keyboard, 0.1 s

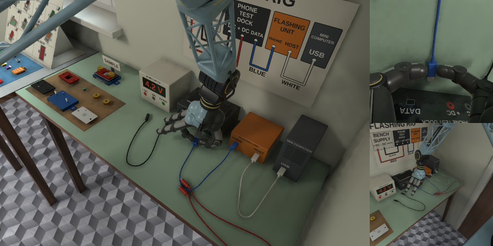R 57 662 598, -16 99 6, -92 -17 35, 13, tips 0 -19 158, 30 124 158, 0 18 160, -30 122 159. Camera 676, 2 69 72, 100 -3 0

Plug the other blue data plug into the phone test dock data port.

> a1 f2 z3
